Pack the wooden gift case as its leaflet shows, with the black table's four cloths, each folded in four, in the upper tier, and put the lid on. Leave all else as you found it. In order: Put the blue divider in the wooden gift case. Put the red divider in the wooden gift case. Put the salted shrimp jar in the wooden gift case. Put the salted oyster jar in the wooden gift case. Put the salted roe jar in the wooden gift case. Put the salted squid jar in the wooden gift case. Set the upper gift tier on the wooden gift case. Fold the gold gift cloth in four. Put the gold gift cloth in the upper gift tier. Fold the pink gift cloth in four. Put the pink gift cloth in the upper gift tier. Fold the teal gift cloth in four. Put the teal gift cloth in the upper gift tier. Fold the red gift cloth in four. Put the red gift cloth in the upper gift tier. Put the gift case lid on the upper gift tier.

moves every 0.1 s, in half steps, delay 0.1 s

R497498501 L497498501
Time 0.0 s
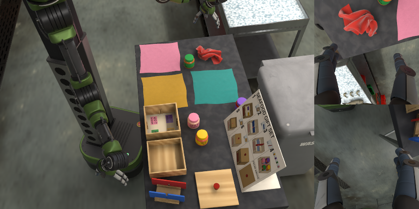C555 R422858394500600500596500471126t500425646i512574647m488574647e400785465 L550840637500600500404500529126t500575645i512426647m488426647e485761614

B501498501
B503492503
R498500499 L496498499 B507483506
B511473509
B515465511
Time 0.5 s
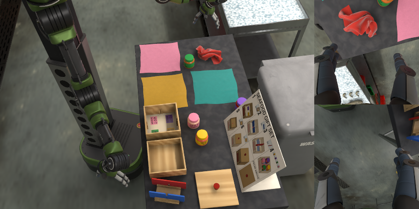C555 R424857391500600500596500472126t500425646i512574647m488574647e401785461 L549841636500600499404500528126t500575645i512426647m488426647e485761612

B518457514
B520451516
B523445519
B525441520
B527437521
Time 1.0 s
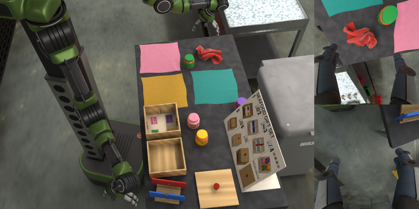C555 R436858366500600500597500477126t500425646i512574647m488574647e409785438 L547840617500600500403500523126t500575645i512426647m488426647e484761593

B527435522
B528433523
B529433523
B528434522
B527436521
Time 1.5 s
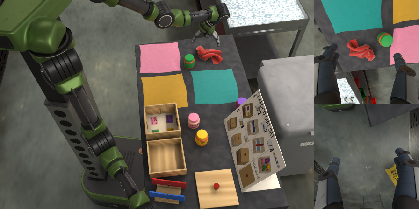C555 R453858337500600500599500484126t500425646i512574647m488574647e422785404 L546840596500600500401500516126t500575645i512426647m488426647e485761564

B525440520
B524444519
B521450517
B518456515
B515464512
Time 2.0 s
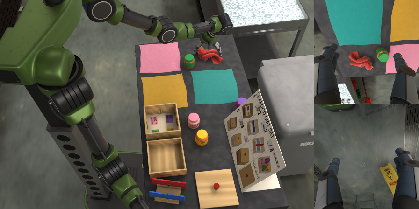C555 R473858310500600500600500491126t500425646i512574647m488574647e437785375 L546840574500600500400500508126t500575645i512426647m488426647e488761539

B512472510
B508481507
B504490504
hold
hold
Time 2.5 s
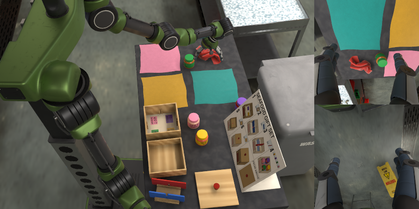C555 R482858298500600500600500495126t500425646i512574647m488574647e443785362 L547840565500600500400500505126t500575645i512426647m488426647e490761528

hold
hold
hold
hold
R499500502500502496500t500508500i500492500m500492500
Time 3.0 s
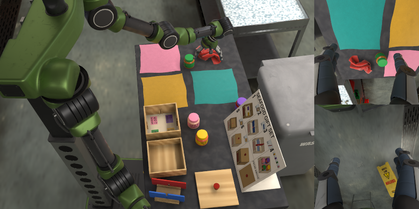C555 R481858300500600500600500495126t500425646i512574647m488574647e444785362 L547841566500600500400500505126t500575645i512426647m488426647e490761528

R497498509499504491500t500512500i500488500m500488500
R498496518499508485500t500511500i500489500m500489500
R499494527500512477500t500510499i500490499m500490499
R501496532498514471500t500511500i500489500m500489500
R501496537497516467500t500511500i500489500m500489500
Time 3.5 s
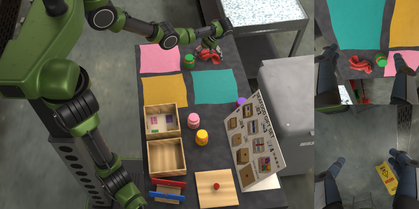C555 R482857302509600499599491490101t500440646i512558647m488558647e440787365 L547841566500600500400500505126t500575645i512426647m488426647e490761528

R504496540498520470500t500512500i500488500m500488500
R507494545501524473500t500511500i500489500m500489500
R509494550503530480500t500511500i500489500m500489500
R509494557506532483500t500511500i500488500m500488500
R512496560509534486500t500512500i500488500m500488500
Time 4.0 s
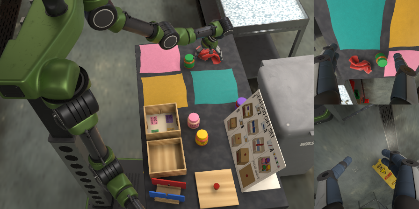C555 R484857310527596495593472476070t500456646i512543647m488543647e431790376 L547840566500600500400500505126t500575645i512426647m488426647e490761528

R511496562509536486500t500512500i500488500m500488500
R512496560509536486500t500505500i500497500m500497500
R511494562509536486500t500508498i500493499m500493499
R511494562507536486500t500504500i500496500m500496500
R511494562507538486500t500508498i500494499m500494499
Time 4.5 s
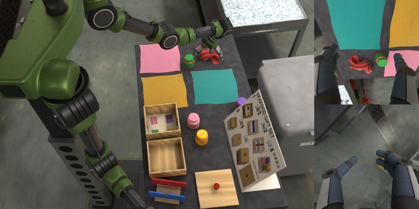C555 R488855324536593491578465449041t500471645i512529647m488529647e425791384 L547840566500600500400500505126t500575645i512426647m488426647e490761528

R511496562507538488500t500517495i500486497m500486497
R511496562507536488500t500503499i500497499m500497499
R510500559508534490500t500496502i500502501m500502501
R506504558511534493500t500491503
R503506555514532497500i500503501m500503501
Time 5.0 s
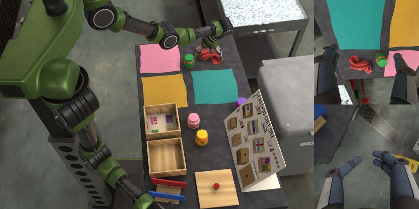C555 R491855336540591485560462430026t500479644i512522645m488522645e417791392 L547841566500600500400500505126t500575645i512426647m488426647e490761528

R502508552517532500500
R500510551517530500500
R500512551519530501500
R498512552519530501500
R500510551520530499500 L496498499
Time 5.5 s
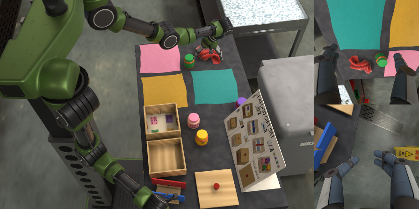C555 R492857348537592486541470414034t500474645i512525647m488525647e412790395 L547841566500600500400500505126t500575645i512426647m488426647e490761528

R500512551518530498500
R498512551518530496500
R498512551517528495500
R498512551517528495500
R500512551517528494500
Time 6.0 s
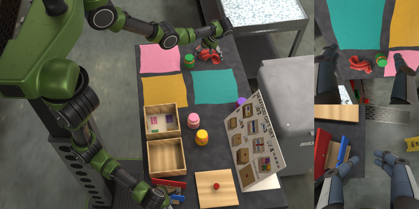C555 R493860360536593490518483403034t500474645i512525647m488525647e407789398 L547841566500600500400500505126t500575645i512426647m488426647e490761528

R500512551517530494500
R498512552515530493500
R498510551516528491500
R497510548514526490500
R499510544514524490500
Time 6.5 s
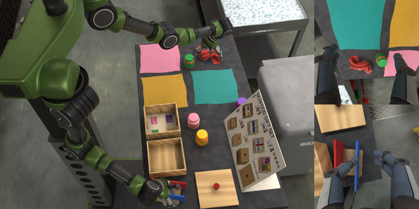C555 R493862372538592493496494400034t500474645i512525647m488525647e400788401 L547841566500600500400500505126t500575645i512426647m488426647e490761528

R498508535509520493500
R497506525507514494500
R498502512
hold
hold
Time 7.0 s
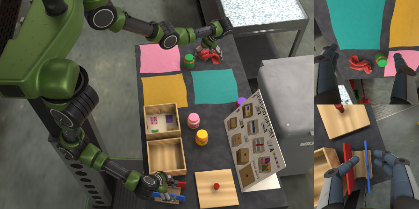C555 R493863378541591493485500401034t500474645i512525647m488525647e394786401 L547841566500600500400500505126t500575645i512426647m488426647e490761528

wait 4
R496500499
hold
hold
hold
R499504497t500503500i500496500m500496500
R499510497t500504500i500495500m500495500
R499520497t500504500
R498530499t500503499i500497499m500497499
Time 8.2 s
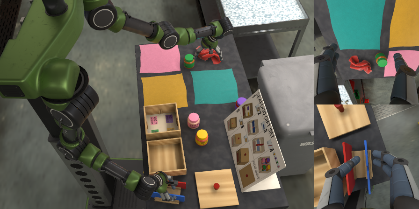C555 R493864378542591493485500401029t500476645i512522647m488522647e394786401 L547841566500600500400500505126t500575645i512426647m488426647e490761528

R498540499t500510497i500492498m500492498
R498546499t500502500i500498500m500498500
R498544499t500506499i500495499m500495499
R498540499t500496502i500504501m500504501
R498530499
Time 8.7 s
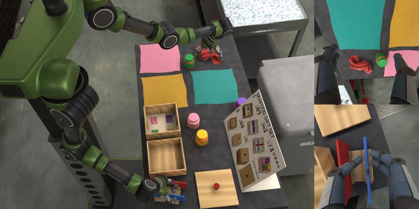C555 R493873378542591493485500401016t500483644i512516645m488516645e397787400 L547841566500600500400500505126t500575645i512426647m488426647e490761528

R498522499
hold
hold
hold
Rt500504500i500497500m500497500
Rt500505500i500496500m500496500
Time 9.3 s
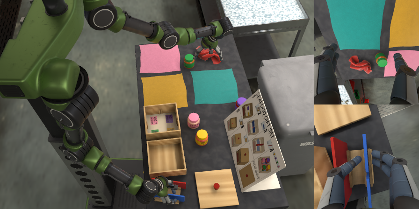C555 R493877378542591493485500401024t500479645i512520646m488520646e398787399 L547841566500600500400500505126t500575645i512426647m488426647e490761528

Rt500505500i500496500m500496500
Rt500505500i500496500m500496500
Rt500505500i500496500m500496500
Rt500505500i500496500m500496500
Rt500505500i500496500m500496500
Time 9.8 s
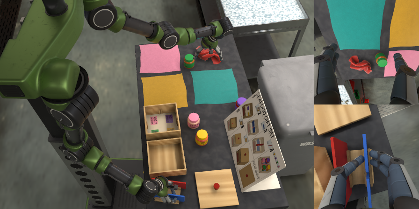C555 R493877378542591493485500401011t500487646i512515646m488515646e398787399 L547841566500600500400500505126t500575645i512426647m488426647e490761528

Rt500505500i500496500m500496500
Rt500505500i500496500m500496500
Rt500501500i500499500m500499500
Rt500510495i500492497m500493497
Rt500520488i500484492m500485492
Rt500527483i500478489m500479489
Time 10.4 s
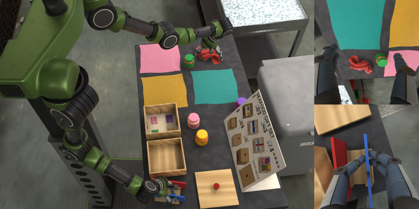C555 R493877378542591493485500401003t500491646i512511647m488511647e398787399 L547841566500600500400500505126t500575645i512426647m488426647e490761528

Rt500525484i500479489
hold
hold
R498494499t500524485
R498486499
R498470499
